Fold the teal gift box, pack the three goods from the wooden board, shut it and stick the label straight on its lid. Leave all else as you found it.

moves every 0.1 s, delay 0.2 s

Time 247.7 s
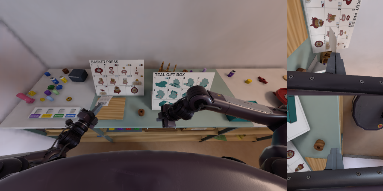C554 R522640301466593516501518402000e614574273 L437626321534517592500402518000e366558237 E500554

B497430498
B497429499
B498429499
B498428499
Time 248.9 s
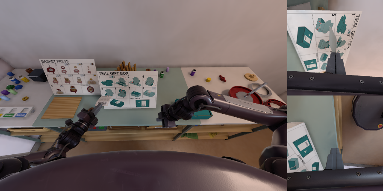C554 R522640301466593516501518402000e613574273 L436626321534517593500402518000e365558237 E500554

B498435499
B498436499
B498438500
B498440500
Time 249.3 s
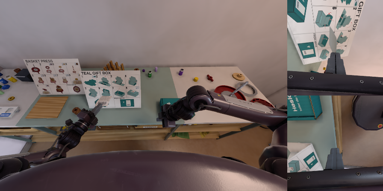C554 R522640301466593516501518402000e613574273 L436626321534517593500402518000e366558237 E500554

B498442499
B498444499
B498447499
B498450499
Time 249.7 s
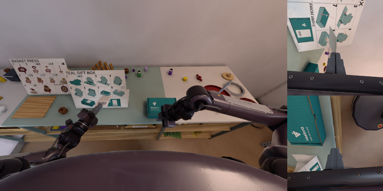C554 R522640301466593516501518402000e614574273 L436626321534517593500402518000e366558237 E500554

B498453499
B499456500
B499460500
B499463499
